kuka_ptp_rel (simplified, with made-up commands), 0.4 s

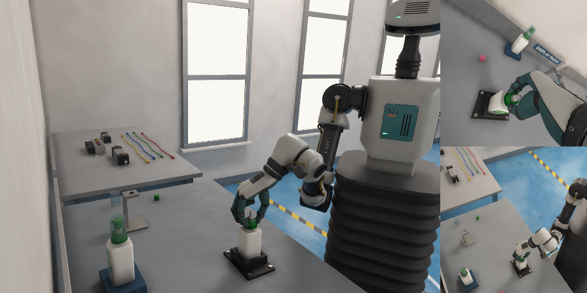R joints 15 4 121 -26 -107 37, 420 -323 953, 0 0 -100, 63 -78 0, 23, tips 10 29 124, 25 63 124, 7 70 126, -10 42 56, -22 42 51. Torso joints 360. Base. Camera 1127 -61 1375, -86 -44 -28, -46 89 2

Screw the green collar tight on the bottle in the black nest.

PTP_REL {A1 0.09, A2 -0.11, A3 -0.13, A4 -0.11, A5 0.06, A6 -0.04}
GRIP(26.6)
SET_thumb({thumb_x -12.2, thumb_y -29.2, thumb_z 10.0})
SET_index({index_x 2.4, index_y 14.0, index_z 3.7})
SET_middle({middle_x 1.6, middle_y 22.7, middle_z 8.2})
